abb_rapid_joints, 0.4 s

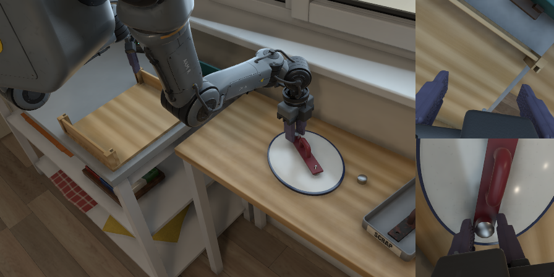R joints 14 -9 25 69 48 -72 52, 428 -363 833, 0 0 -100, -85 53 0, 32. L joints 8 -3 -20 93 0 -102 21, 454 92 982, 0 0 -100, 0 -100 0, 94. Torso joints 633. Base. Camera -420 -546 1643, 64 36 -68, 37 -92 -14
T_ROB_R: MoveAbsJ [13.6,-8.7,24.9,68.5,48.4,-71.7,52.0], vmax, fine, tool0;
T_ROB_R: g_MoveTo 32.1;
T_ROB_L: MoveAbsJ [8.1,-3.0,-20.1,93.4,-0.3,-102.0,20.6], vmax, fine, tool0;
T_ROB_L: g_MoveTo 94.0;
Set_torso [633.5];
Set_base [0.0,0.0,0.0];

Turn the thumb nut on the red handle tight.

T_ROB_R: MoveAbsJ [13.0,-8.9,25.0,69.4,47.4,-71.7,50.9], vmax, fine, tool0;
T_ROB_R: g_MoveTo 38.6;
T_ROB_L: MoveAbsJ [8.0,-3.0,-20.1,93.5,-0.3,-102.0,20.6], vmax, fine, tool0;
Set_base [-0.1,-0.2,0.0];
